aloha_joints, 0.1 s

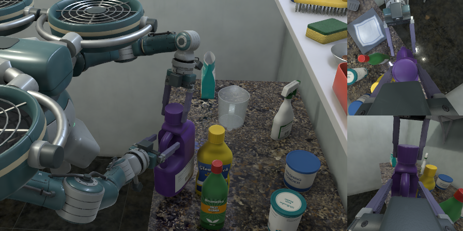R joints 71 -5 -119 82 -45 -24 126, 303 250 276, 26 93 -26, 96 -27 0, 70. L joints 62 65 -45 88 96 -108 -87, 319 306 341, -10 -29 -95, -94 33 0, 60. Torso joints 880. Camera 538 -599 1007, -19 79 -58, 97 24 0
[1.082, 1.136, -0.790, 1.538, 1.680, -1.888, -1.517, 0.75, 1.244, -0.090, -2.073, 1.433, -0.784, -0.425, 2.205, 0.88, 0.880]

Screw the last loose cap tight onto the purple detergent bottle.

[1.086, 1.136, -0.789, 1.535, 1.681, -1.891, -1.517, 0.66, 1.233, -0.119, -2.062, 1.386, -0.784, -0.405, 2.207, 0.88, 0.880]
